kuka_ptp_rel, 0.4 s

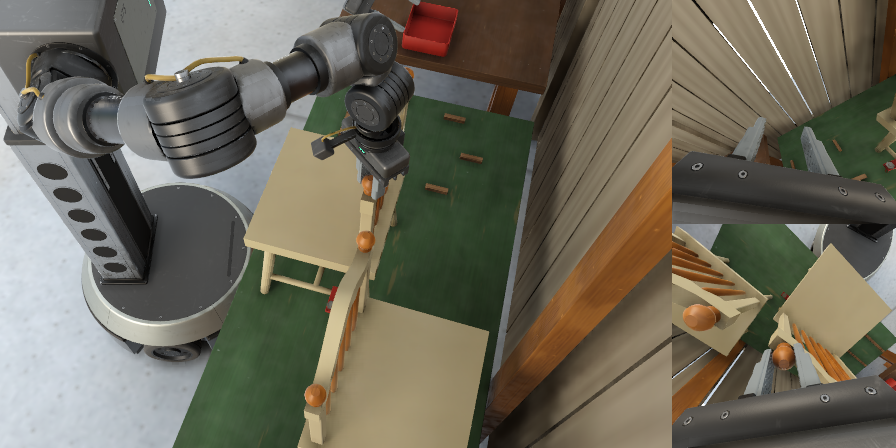R joints 131 33 -127 96 -75 32 -68, 539 -317 534, 0 0 -100, -56 83 0, 28. L joints 61 34 -50 120 -64 -61 -110, 634 142 482, 87 -27 -42, -49 -59 -64, 50. Torso joints 676. Base. Camera 468 -892 1375, 1 51 -86, 100 -1 1

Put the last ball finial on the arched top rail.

R: PTP_REL {A1 0.15, A2 -0.05, A3 -0.36, A4 0.03, A5 0.45, A6 -0.01, A7 47.36}
R: GRIP(0.2)
